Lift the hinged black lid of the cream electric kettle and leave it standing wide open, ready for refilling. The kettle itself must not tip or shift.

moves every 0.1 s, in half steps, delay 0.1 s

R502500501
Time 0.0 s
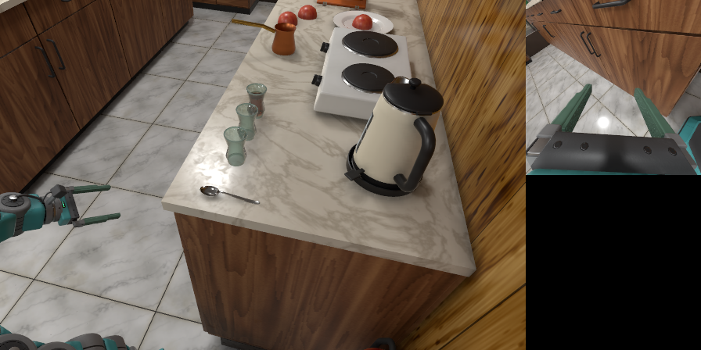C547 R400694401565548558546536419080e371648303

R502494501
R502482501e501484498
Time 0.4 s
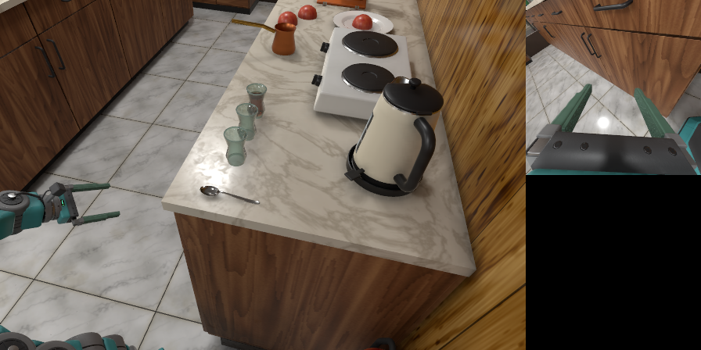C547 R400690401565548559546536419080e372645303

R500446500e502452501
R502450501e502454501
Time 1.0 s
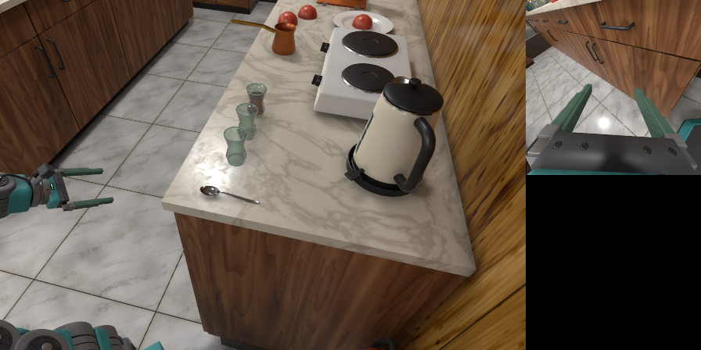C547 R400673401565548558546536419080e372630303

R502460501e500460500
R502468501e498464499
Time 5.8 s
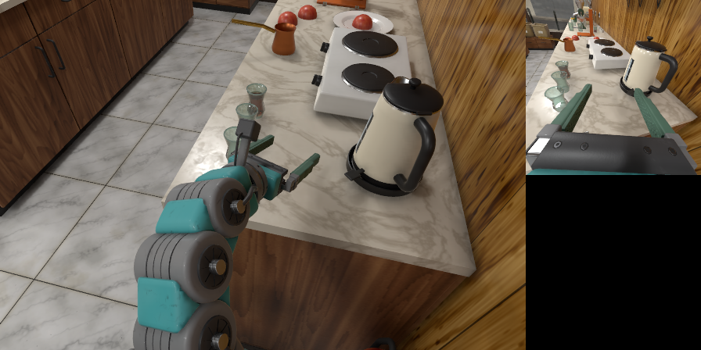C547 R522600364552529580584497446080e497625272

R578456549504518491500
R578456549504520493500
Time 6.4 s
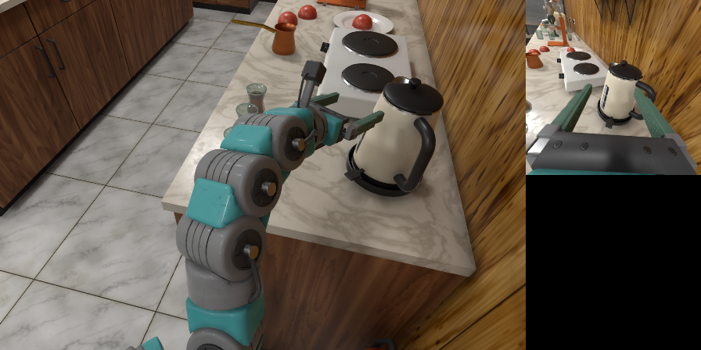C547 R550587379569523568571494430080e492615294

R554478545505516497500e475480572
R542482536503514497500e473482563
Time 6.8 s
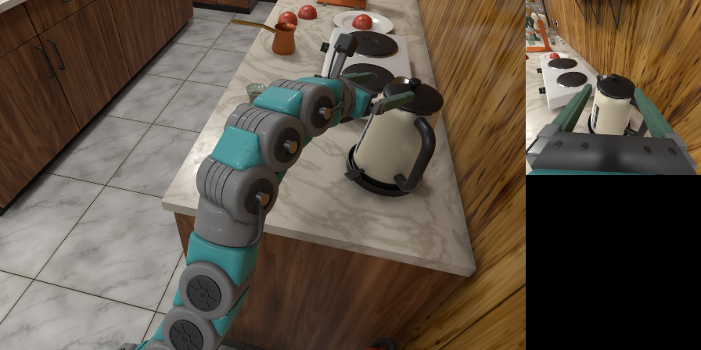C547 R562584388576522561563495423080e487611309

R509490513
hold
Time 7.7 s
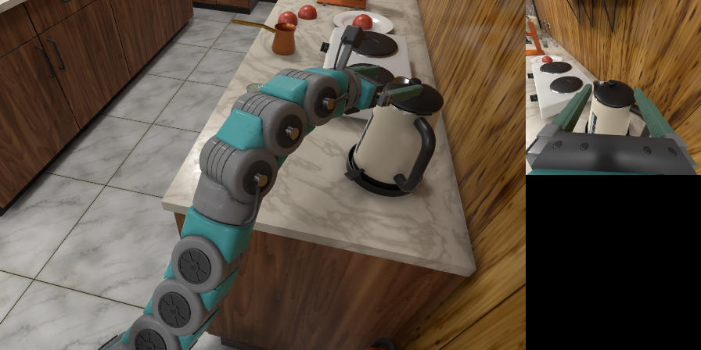C547 R565582390578520559561495421080e485610312

hold
hold
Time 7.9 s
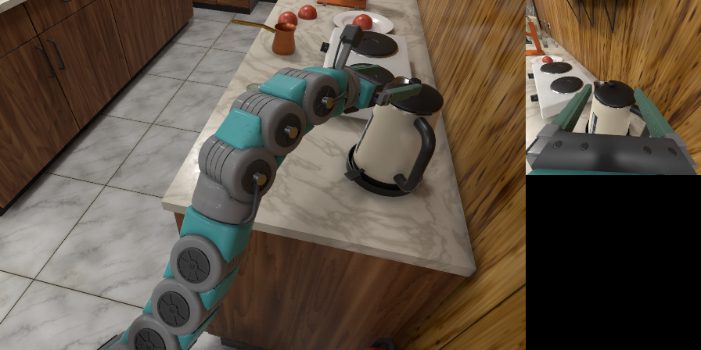C547 R564582390578520559561495421080e485610312

R509508513506500500460
R523518523511500499460
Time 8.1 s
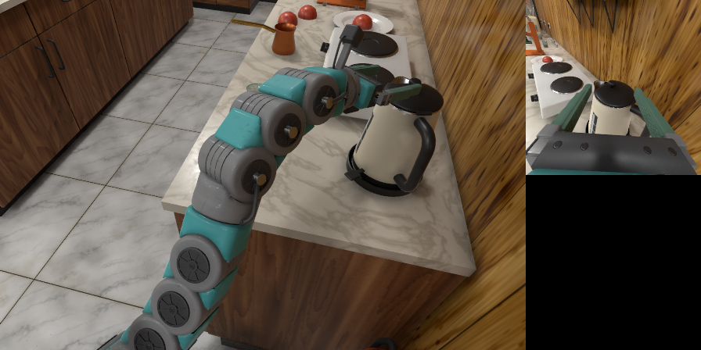C547 R564582390578520559561496421080e485611312

R536522530513500497460
R539520535516498496500
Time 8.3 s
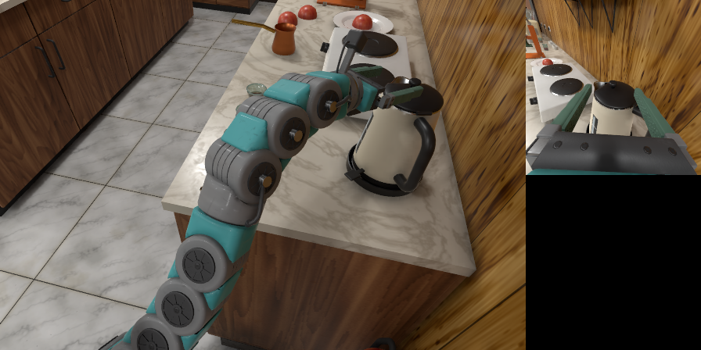C547 R568585393579517560561499420080e488614314

R539518535513498497460
R534512529511500499500
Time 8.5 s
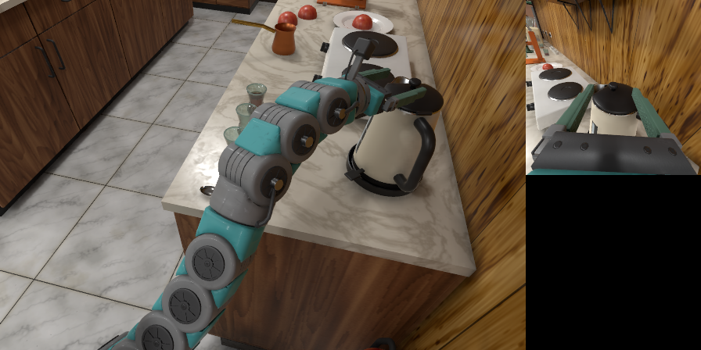C547 R573587397578513561561503421063e490616317

R526506525509500498500
R518502517505500497500
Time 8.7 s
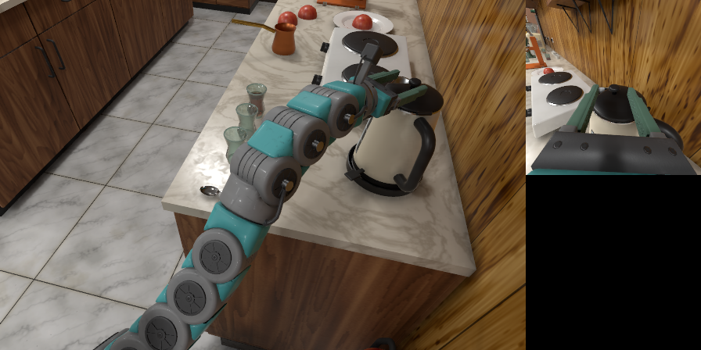C547 R577589400578511562561505421045e490617321

R513500507
R507498506
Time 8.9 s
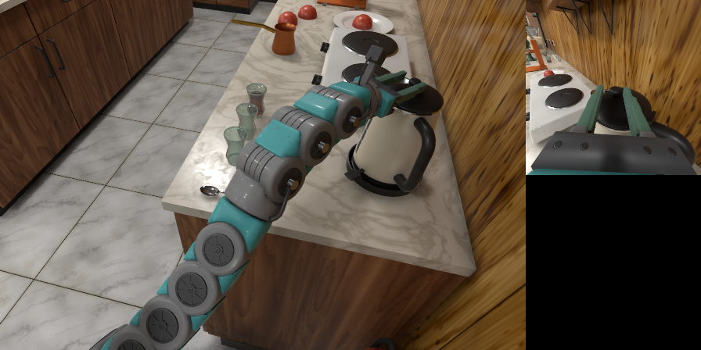C547 R579590402578509562562506421037e490618322

hold
hold
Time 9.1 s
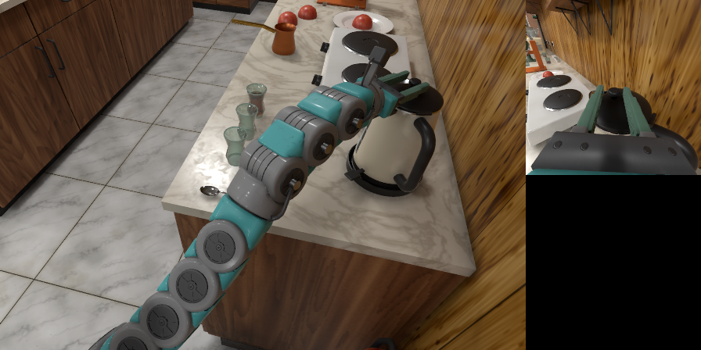C547 R580589403578509562562506422037e490618323

hold
R498500499
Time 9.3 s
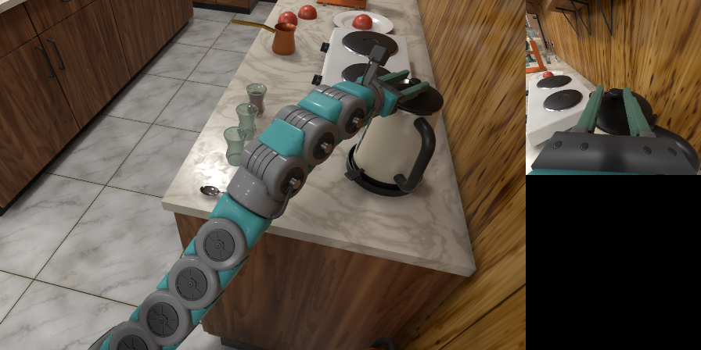C547 R580589402578509562561506421037e490618323

hold
R499498498
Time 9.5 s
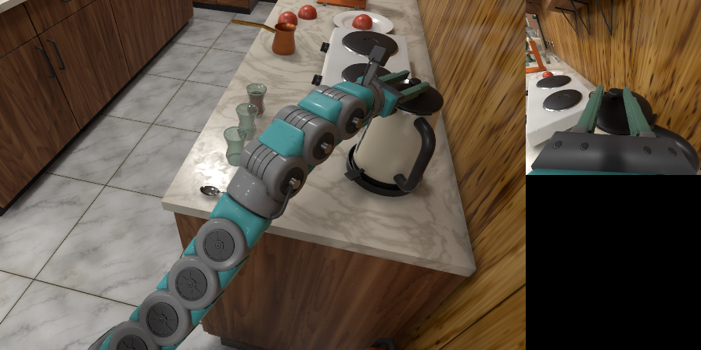C547 R580590402578509562561506421037e490618323

R497498495500500500497
hold
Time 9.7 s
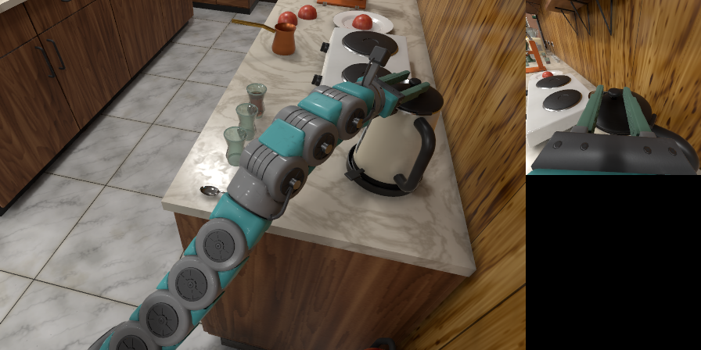C547 R580590402578509562561506421037e490618323

hold
R498498501500500500496
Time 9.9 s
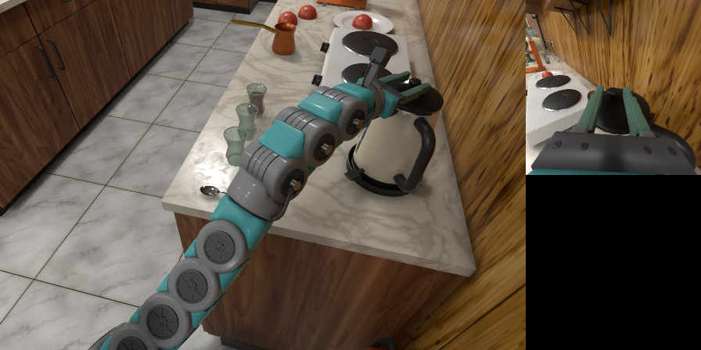C547 R580590402578509562561506421034e490618322

hold
R496498501500500500497
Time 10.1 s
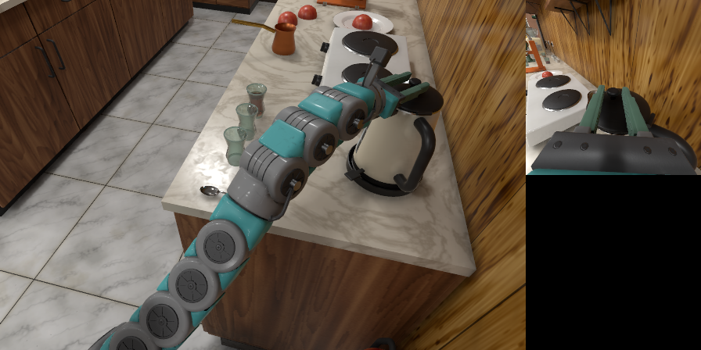C547 R580590402578509562561506421029e490618323

hold
R498498501500500500497
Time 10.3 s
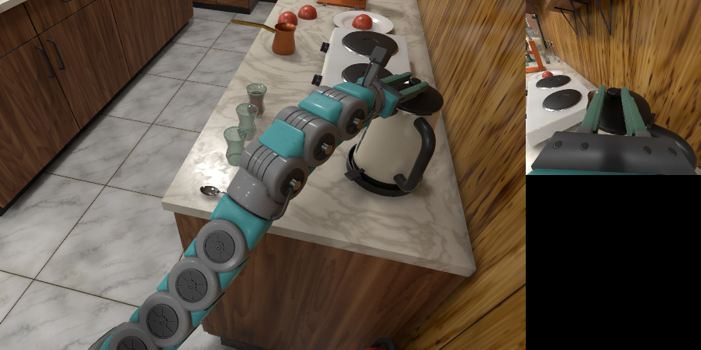C547 R580590402578509562561506421029e490618323

hold
R496500501501500498497
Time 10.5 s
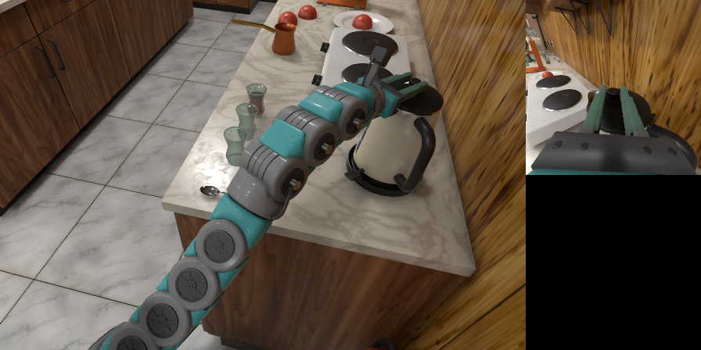C547 R580589402578509562561506421026e490618323

hold
R498498499500500500497
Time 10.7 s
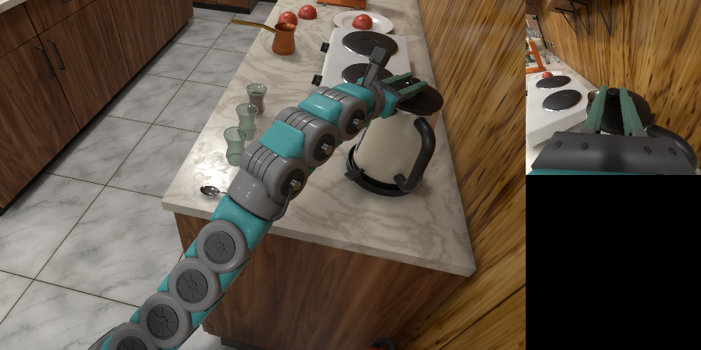C547 R580590402578508562561506421024e490618322

hold
hold
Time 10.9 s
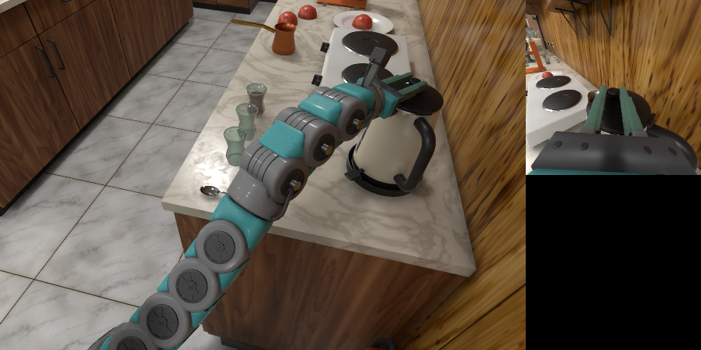C547 R580590402578509562561506421024e490618323

R496498499500500500496
R496494499504500501508
R497490497508498502500
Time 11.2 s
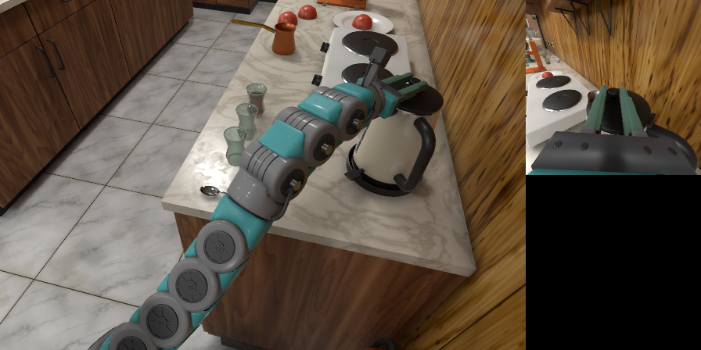C547 R580589402578508562561507421023e490618322

R498484493514496504500
R496478491517494505500
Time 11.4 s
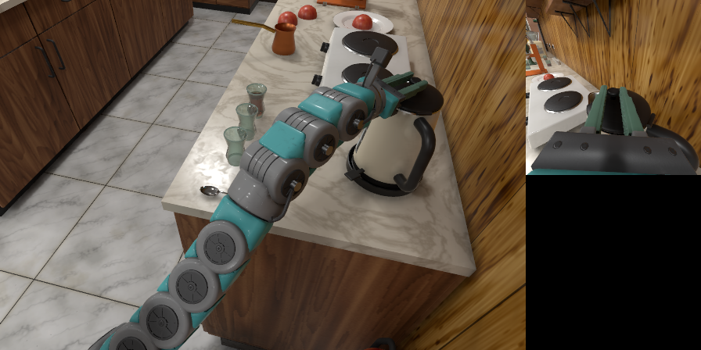C547 R580588401578507563562511422023e491618321

R497474487521490507500
R498472483524488510500
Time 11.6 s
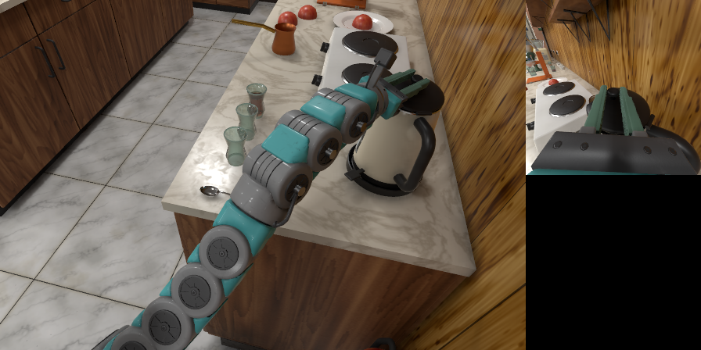C547 R580586400576505565563518425024e493619318

R497474481526488513500
R497476479523488514508
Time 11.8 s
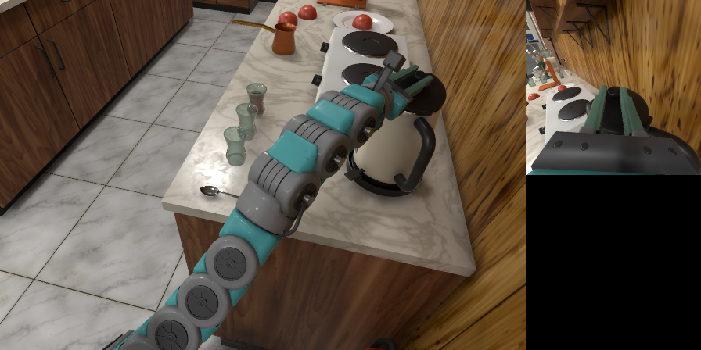C547 R580583399572501569566528430024e496619314

R498478477523486516500
R498480477521484516500
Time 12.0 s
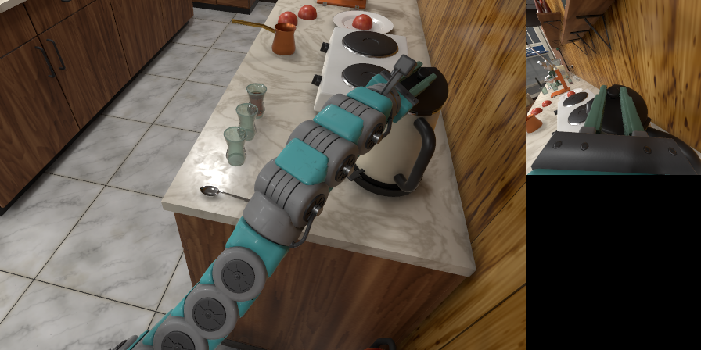C547 R580581396569499572567538437024e499620311

R498484475521484516500e543518464
R498486475521484516500e544524464
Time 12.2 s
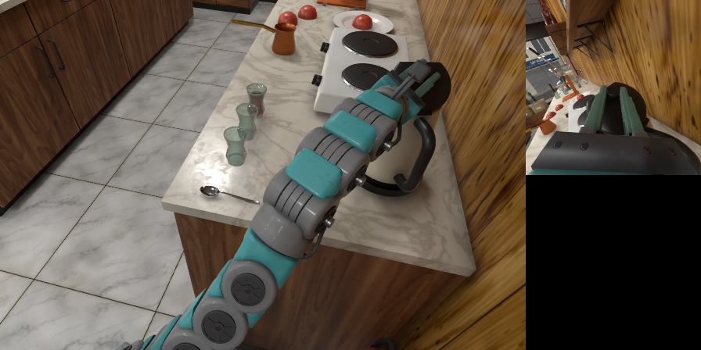C547 R580578393564497576568547444024e504622307

R498490477519484515500
R497492472519482513500
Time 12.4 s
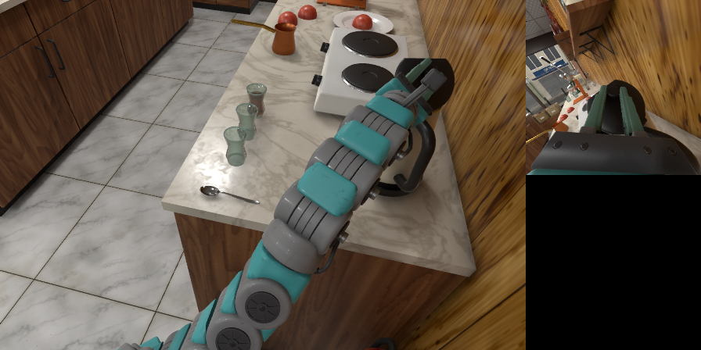C547 R580577391560494580568556453024e508624303

R497494470521482514500
R497496470519482513500
